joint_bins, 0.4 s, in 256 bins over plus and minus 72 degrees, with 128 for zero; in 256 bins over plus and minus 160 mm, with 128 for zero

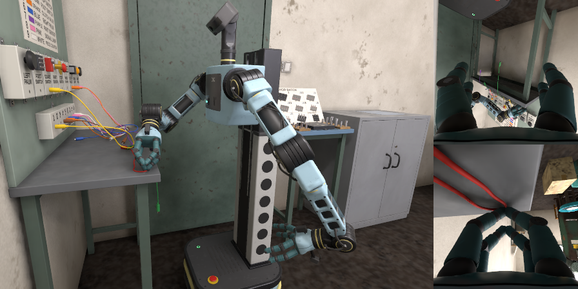R joints 46 3 -67 96 46 -60 -91, 409 214 847, 18 72 -67, -97 24 0, 0, tips 18 -4 132, 19 5 131, -19 5 133, -19 -4 133. L joints -14 50 -118 43 66 98 -97, 2 365 575, 64 -67 -39, 68 72 -12, 112, tips 19 66 131, 19 -66 131, -19 -66 131, -19 66 131. Torso joints 612. Base. Camera 456 1002 1101, -33 -91 -24, -94 34 2

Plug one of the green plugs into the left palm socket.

128 128 128 128 128 128 128 0 128 128 128 128 128 128 128 128 128 128 128 128 128 128 128 128 128 128 128 255 128 128 128 128 128 128 128 128 128 128 128 128 128 128 128 128
